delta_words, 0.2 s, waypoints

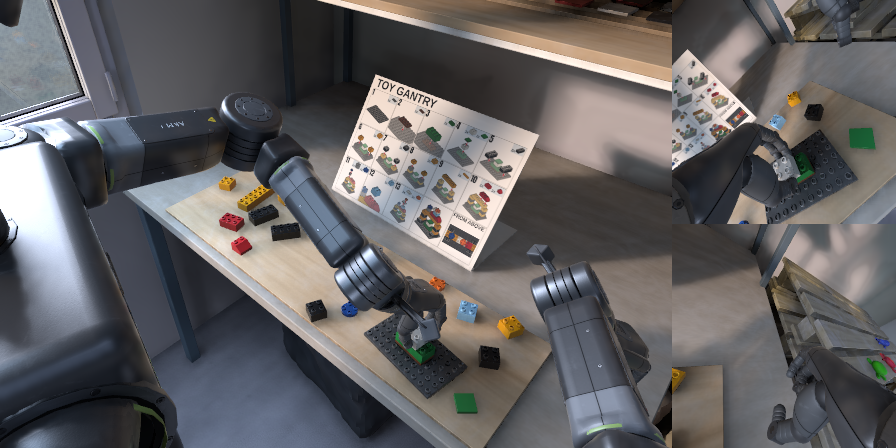R 381 617 410, 1 100 0, 99 -1 13, 26, tips 16 18 106, 16 75 107, 6 44 74, -10 40 66, -22 39 60. L 139 650 500, 1 100 1, -80 1 -60, 27, tips 15 -26 124, 24 -68 125, 6 -68 125, -10 -42 56, -22 -42 51. Base. Camera 705, 0 63 78, 100 0 0

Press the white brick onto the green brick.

R left 24 down 3 near 2 tipaway 0 close 1t499501500i499500500m500500500r500500500l500500499 L left 6 up 18 away 5 tipaway 0 open 7t500505500i500495500m500495500r500500501l501501501 B500500500
